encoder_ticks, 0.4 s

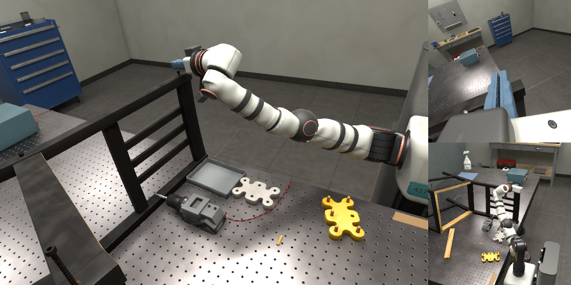R joints 117 42 22 -78 -71 38, 256 -705 362, -28 -94 -21, -96 28 1, 3. Torso joints 489. Camera 876 -181 627, -68 -47 -56, -51 86 -10
3384,2531,2302,1162,1240,2478,3,489

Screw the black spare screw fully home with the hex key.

3258,2573,2584,1466,1215,2245,0,489
